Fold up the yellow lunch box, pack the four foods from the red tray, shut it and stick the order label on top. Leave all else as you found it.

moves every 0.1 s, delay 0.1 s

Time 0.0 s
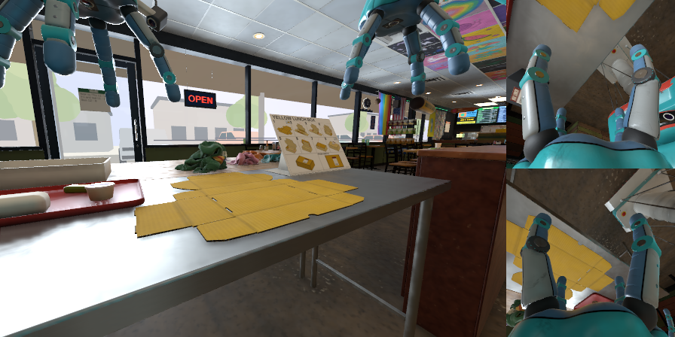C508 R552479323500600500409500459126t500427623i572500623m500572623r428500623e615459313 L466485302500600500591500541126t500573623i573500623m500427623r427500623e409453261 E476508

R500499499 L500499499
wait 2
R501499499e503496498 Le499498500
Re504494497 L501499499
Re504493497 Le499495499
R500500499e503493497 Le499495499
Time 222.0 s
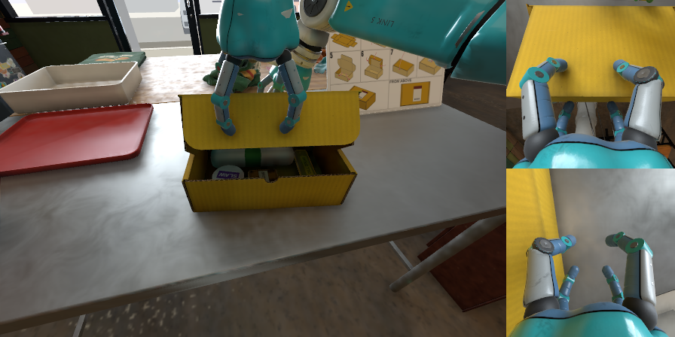C542 R516553359466593515566512574059t500464623i537500623m500536623r464500623e574504290 L506529313500599514566490574085t500549623i550500623m500451623r451500623e434479298 E500542

L501507494511500501500t500494500i491500500m500508500r509500500
L501513491518500501500t500493500i490500500m500510500r511500500
L501514491521500501500t500493500
L501513494522500502500t500492499i489500499m500508499r509500499
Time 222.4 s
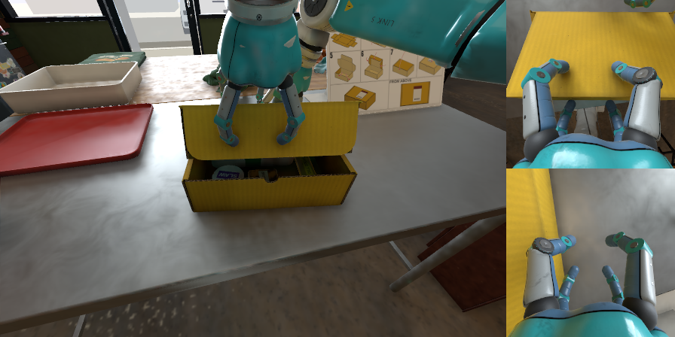C542 R516553359466593515566512574059t500464623i537500623m500536623r464500623e574504290 L507534311498593536566474570074t500545623i545500623m500457623r457500623e435480298 E500542

L501513495522500502500t500492499i489500499m500507499r508500499
L500515495522500501500m500508499r508500499
L500518493520500501500m500506499e518505498
L500517493516500501500e520501498
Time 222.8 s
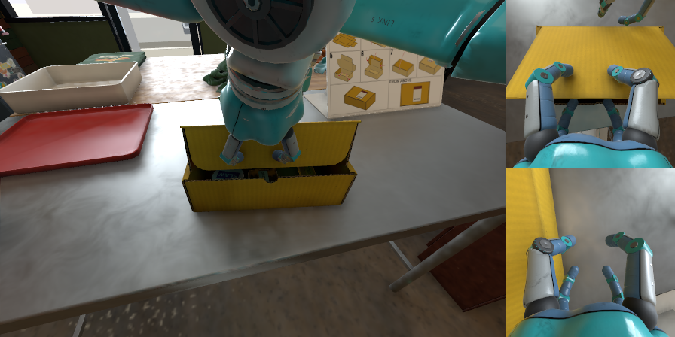C542 R516552359466593515566512574059t500464623i537500623m500536623r464500623e574504290 L507540310496577564567455559063t500539622i540500623m500462623r462500623e441483297 E500542

L501509497509500501500e512500499
L500502499t500499500i497500500m500501500r502500500e505501499
Lt500501500i499500500m500498500r499500500
Li501500500m500497500r498500500
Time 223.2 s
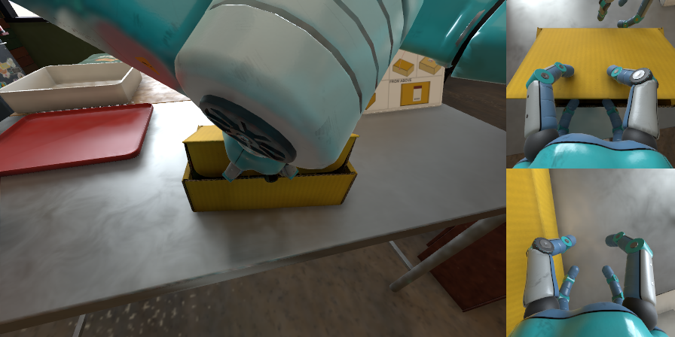C542 R516552359466593515566512574059t500464623i537500623m500536623r464500623e574504290 L507543309496572570567451555062t500539623i539500623m500464622r463500623e444482297 E500542

L500500499496500500500m500498500r499500500e499495501
L500500497486500499500t500499500i499500500m500501500e493484504
L500502495478500498500t500501500i501500500m500499500r499500500
L500506493478500498500t500502500i502500500m500498500r498500500
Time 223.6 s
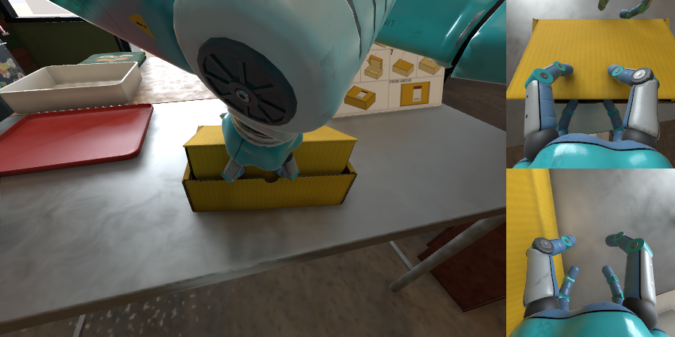C542 R516553359466593515566512574059t500464623i537500623m500536623r464500623e574504290 L507543308497583555567461563065t500540622i541500623m500462622r461500623e441478298 E500542

L499511493483500499500t500504500i503500500m500497500r497500500
L500514494490500500500t500505500i505500500m500493500r493500500
L500515495i505500500
L500516496m500495501
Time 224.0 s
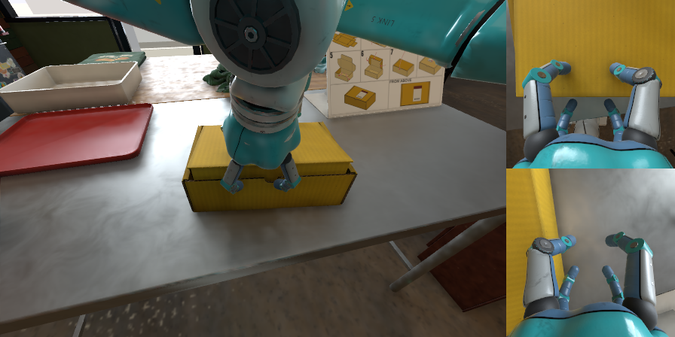C542 R516552359466593515566513574059t500464623i537500623m500536623r464500623e574504290 L507549305497591541567472569075t500545622i546500623m500457622r456500623e439482297 E500542

L499514497t500501501
hold
L500502499
L500500500i500500501r499500501
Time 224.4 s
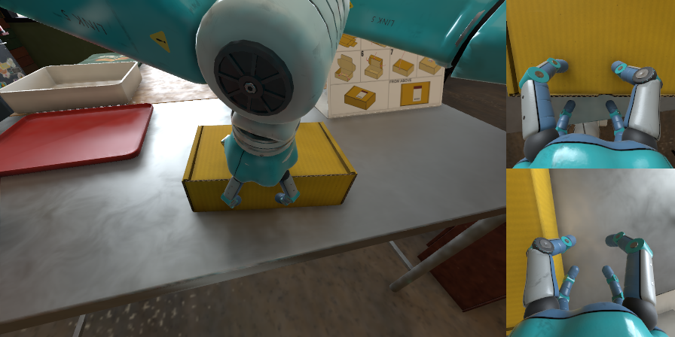C542 R516552359466593515566512574059t500464623i537500623m500536623r464500623e574504290 L507553304497591541567471569079t500546623i549500623m500454623r454500623e440484297 E500542

Li499500501
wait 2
R500484499 L500491500m500501500r501500500
R500469499 L500482500t500494499i492500500m500508499r508500499
R501463499e504490505 L500476500t500488498i483500498m500517497r517500497
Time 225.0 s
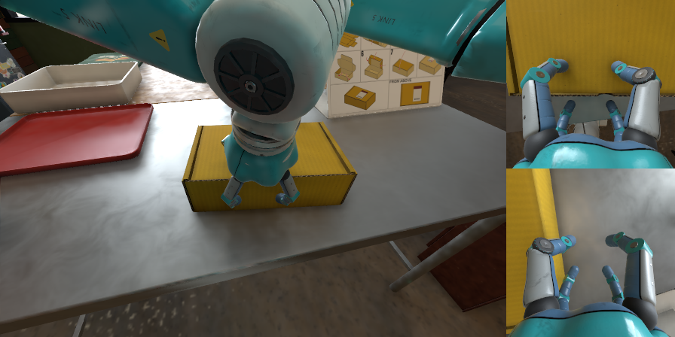C542 R516548359466593515566512574059t500464623i537500623m500536623r464500623e575502291 L507551304497591541567471569078t500546623i548500623m500454623r454500623e439482297 E500542

R501464498499501501500e502490505 L499476500500500499500t500486497i479500496m500520496r520500496
R501469496496507501500e502491504 L494477502501502497500t500500501i498500500m500499501r500500501
R502474493493514502500e503496502 L486479504502504495500i506500501m500491502r492500502
R502482487489523504500 L476481507504505491500t500507502i510500502
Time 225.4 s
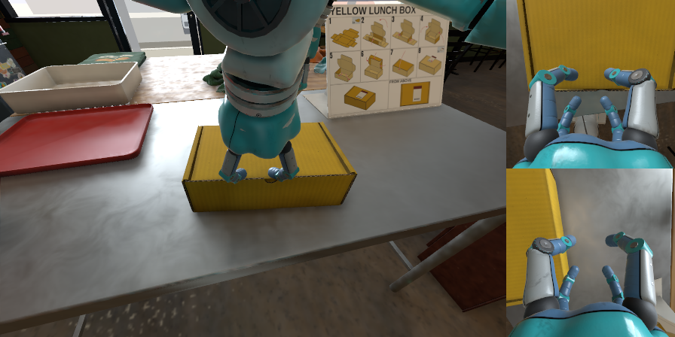C542 R517534358466593514571516568059t500464623i537500623m500536623r464500623e576499292 L505542305501591542567469567055t500536622i534500622m500467622r467500622e433477298 E500542

R503489483484531505500 L468482510506507488500t500502500i504500500m500495500r495500500
R503492481482534505500 L465484511506508487500i501500500m500499500e437489488
R503492481482535505500 L464484511507509487500t500499500i499500500m500501500r501500500
R504492481481536504500 L464484511508509487500t500495499i494500499m500507499r507500499
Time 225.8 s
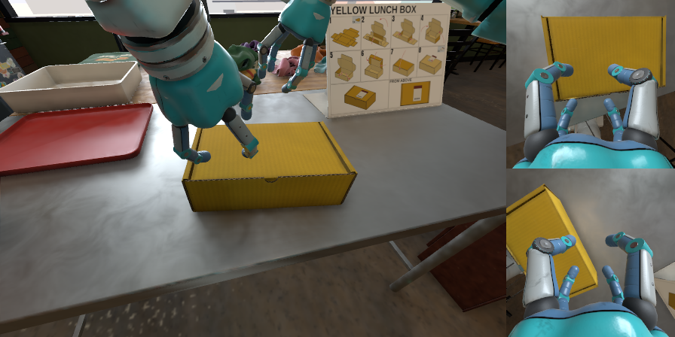C542 R518530351464593509591533525059t500464623i537500623m500536623r464500623e578503290 L492534310521585548567452557068t500540623i540500623m500459623r460500623e407473293 E500542

R505493480481536503500 L464485511508508488500t500498500i498500500m500502500r502500500
R504493481481535502500e504507496 L463485511508508488500t500495499i494500499m500506499r506500499
R504494482482534502500e511501499 L462485509509508488500t500500501i501500501m500500501r500500501
R503493485484529501500e515496501 L459487504510507489500t500497500i495500500m500505500r505500500
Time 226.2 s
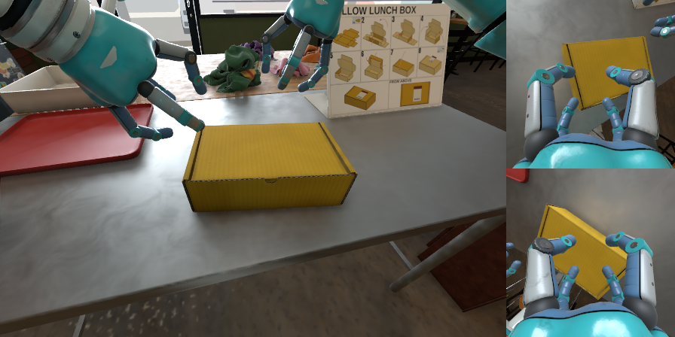C542 R520527343463593502587535465059t500464623i537500623m500536623r464500623e581506289 L477528315543573553562433541059t500537623i536500622m500464622r464500622e381469277 E500542

R503495487487523500500e514494502 L455491500510507491500t500500501i500500501m500500501r500500501
R502496491491516500500e511494501 L448495494510506493500t500499500e457499435
R501497494495510500500e507496501 L446498489510505495500t500499500i499500500m500501500r501500500e463503431
L453500488509504497500i499500500m500501500r501500500
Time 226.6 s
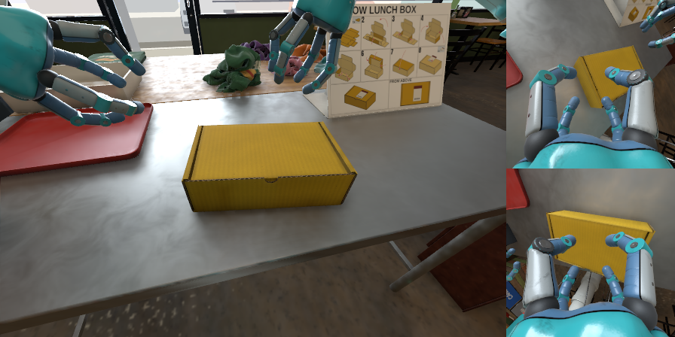C542 R521526338463593498571527436059t500464623i537500623m500536623r464500623e586504289 L456525315556558559556421525057t500536623i535500623m500465623r465500623e363468250 E500542

L463500489507504498500m500501500r501500500
L469501491506503498500
L469502491506502499500t500499500i499500500m500501500r501500500
R499498499500500500500 L469501489506502499500t500495499i494500499m500507499r507500499
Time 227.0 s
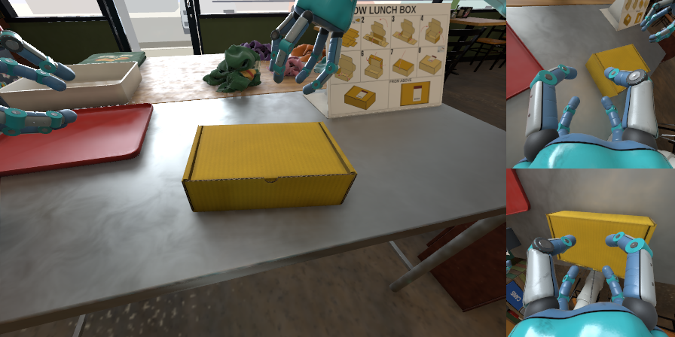C542 R521526338463593498570526434059t500464623i537500623m500536623r464500623e586503289 L438525310561549562554417512055t500535623i534500623m500466623r466500623e358466232 E500542

R500498499 L471501490505502499500t500499500i499500500m500501500r501500500
L471502491505502499500
L470502491506502498500t500500501i501500500m500499500r498500500
R499499498e500500500 L468502487506501498500m500499500r499500500e499497473
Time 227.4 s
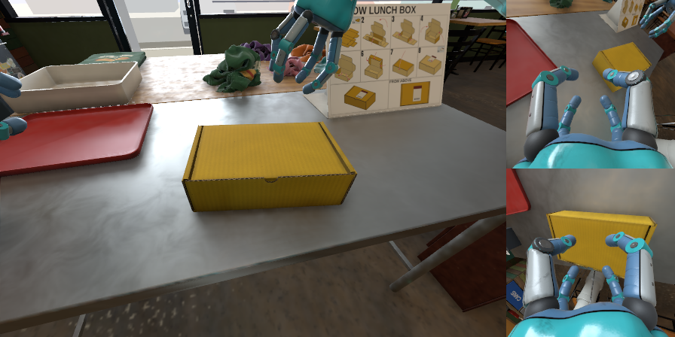C542 R521525338463593498570526434059t500464623i537500623m500536623r464500623e586503289 L427525307563543564553416504052t500533623i532500623m500468623r468500623e356466219 E500542

Re500501499 L467502483506501499500t500499500e500491476
R499499498t500501500i499500500m500499500r501500500 L466503482507501499500t500498499m500501500r501500500e501487481
R497500497t500503499i496500499m500496499r504500499 L464505478507500499500i499500500e502484484
R495500496t500507499i489500498m500489498r511500498 L463506473508499500500t500499500e503481489
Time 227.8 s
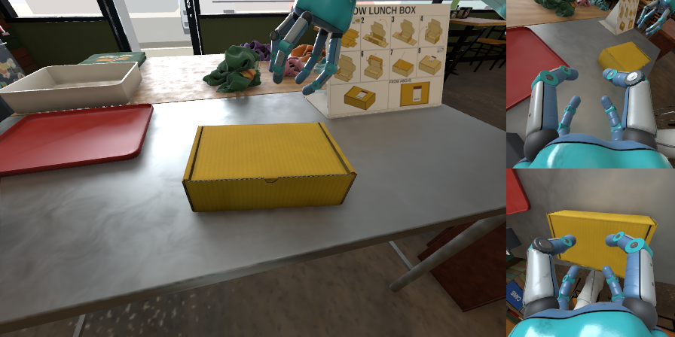C542 R521526337463593498570526434059t500464623i536500623m500536623r464500623e585504289 L412527300565536567552414495050t500531623i532500623m500468623r468500623e357461211 E500542

R494500495t500503499i496500499m500496499r504500499 L462507467508498500500t500501500i500500501e503485486
R493500494t500510497i486500496m500486496r514500496 L461508460509497500500t500496500i494500499m500506499r506500499
R491501493t500500501i500500501m500500501r500500501 L459510453510496501500t500498500i497500500m500503500r503500500
R490501492t500505500i492500499m500493499r508500499 L459511449510496501500t500495499i494500498m500506498r506500498
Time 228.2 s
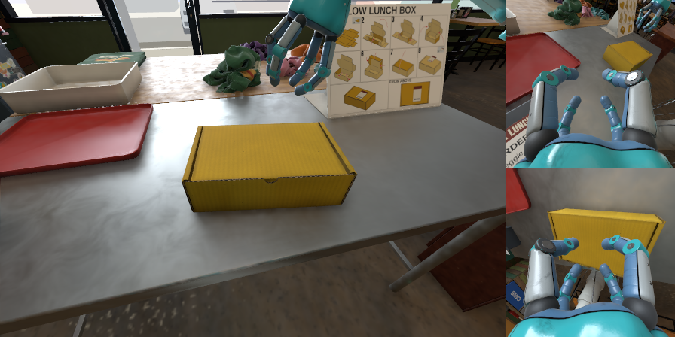C542 R518527335463593498570526434041t500471621i527500621m500526621r474500621e584505289 L394530285562527574553416486046t500530623i530500623m500471623r470500623e358458200 E500542

R490501492t500499502i501500503m500502503r499500503 L459511448509496501500t500491497i487500496m500512496r513500496
R491501493t500502500i498500500m500498500r502500500 L461511450509496501500t500498500i497500500m500502500r503500500
R491501494t500508498i489500497m500489497r511500497 L464513455508496501500t500496499i493500499m500506499r506500499e503514485
R492501494t500502500i498500500m500498500r502500500 L473518470507496500500t500501502i502500502m500498502r498500502e499517500
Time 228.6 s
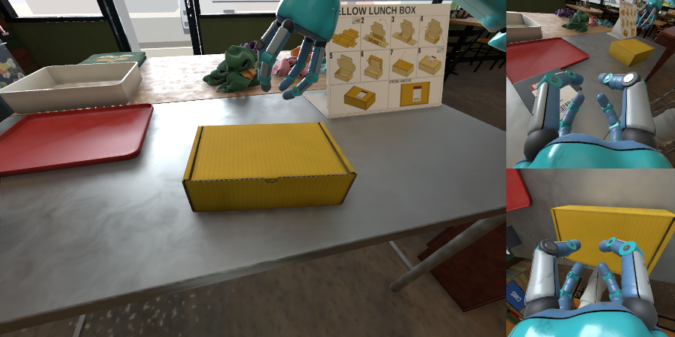C542 R513528332463593498570526434037t500474622i523500622m500524622r477500622e582506289 L375536261555516582556420478033t500524622i522500621m500477621r478500621e361463188 E500542

R495501496t500507498i490500497m500490497r510500497 L484525488505497500500t500502501i503500501m500497501r497500501e497526505
R498500498t500498501i506500502m500506502r494500502e499502499 L497532508t500499500i498500500m500502500r502500500e497535510
Rt500498501m500505502 L506533519501500501500t500501500i503500501m500497501r497500501e498535514
Rt500497502 L506520515500500501500m500498501e499521510
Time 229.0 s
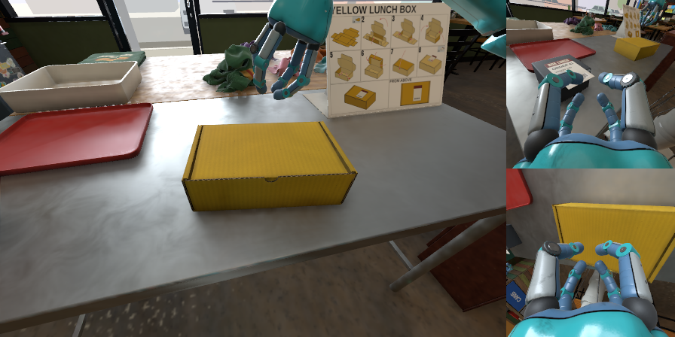C542 R512528331463593498570526434032t500476622i521500622m500522622r479500622e581507288 L372549262554512584557422475033t500524622i522500622m500478622r478500622e360476192 E500542

Lt500501501e499506505
L500500499
hold
L501499501
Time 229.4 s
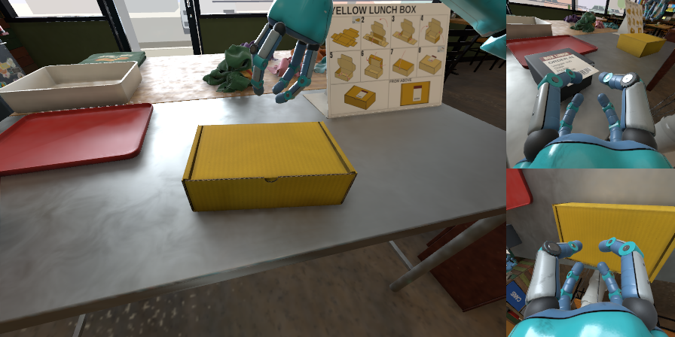C542 R512528331463593498570526434036t500475623i525500623m500525623r475500623e581507288 L373551263553512584557422475037t500525623i525500623m500475623r475500623e359478193 E500542

L503501509500499500500t500496499i495500499m500505499r505500499
L505503516t500496500i497500500m500503500r503500500
L506504518500498500500t500496500i496500500m500504500r504500500
L506503518t500498499i497500499m500503499r503500499
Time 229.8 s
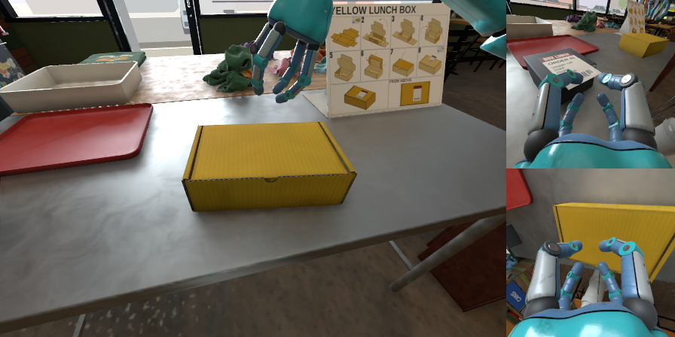C542 R512528331463593498570526434036t500475623i525500623m500525623r475500623e581507288 L374552268553512584557422476031t500522623i522500623m500478623r478500622e360480194 E500542

L503502517500499500500t500494498i491500497m500509497r509500497
L500501514t500499500i499500500m500501500r501500500
L499500508t500496499i495500498m500505498r505500498
Lt500501501i502500502m500499502r499500502
